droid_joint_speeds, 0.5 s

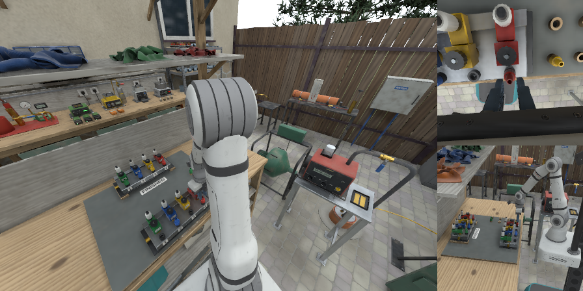R joints 17 11 136 1 32 -28, 392 -101 121, 2 1 -100, 17 -99 0, 20. Torso joints 540. Base. Camera -6 98 728, 65 -49 -58, -60 -80 0

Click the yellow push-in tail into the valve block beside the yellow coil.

[0.28, 0.17, -0.23, -0.03, 0.07, -0.26, 0.74, 0.000, 0.000, 0.000, 0.000]
